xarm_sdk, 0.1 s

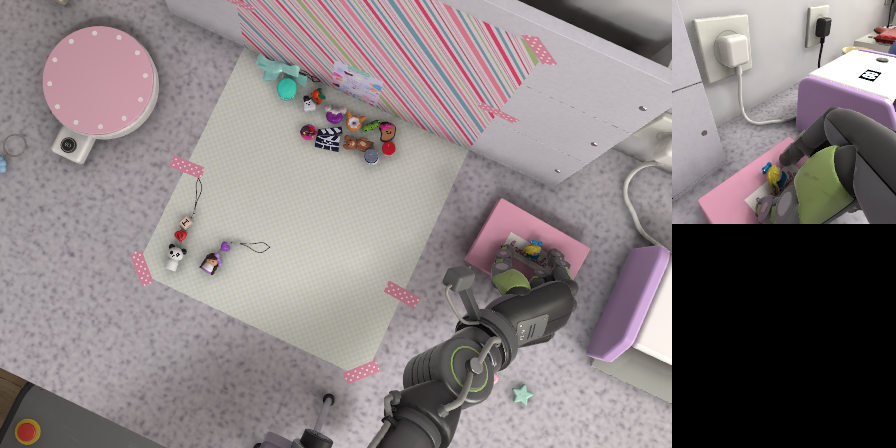R 673 -451 814, 61 22 -76, 34 -94 0, 24, tips 16 21 113, 18 74 113, 6 50 70, -12 46 63, -25 44 57. Camera 543 -262 1673, 8 4 -100, 42 -91 0
arm.set_servo_cartesian([673.0, -451.3, 813.9, -180.0, -40.5, 19.9])
arm.set_gripper_position(248)
arm.move_thumb(16.4, 21.3, 112.6)
arm.move_index(17.6, 74.0, 113.3)
arm.move_middle(6.4, 49.7, 70.3)
arm.move_ring(-11.9, 46.2, 62.7)
arm.move_little(-25.3, 43.7, 57.2)

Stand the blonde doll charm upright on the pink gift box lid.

arm.set_servo_cartesian([671.7, -451.7, 818.0, -180.0, -40.5, 20.0])
arm.set_gripper_position(350)
arm.move_thumb(15.4, 13.3, 112.6)
arm.move_index(16.6, 81.0, 113.3)
arm.move_middle(6.4, 49.8, 70.5)
arm.move_ring(-11.9, 45.8, 63.2)
arm.move_little(-25.3, 43.8, 57.3)
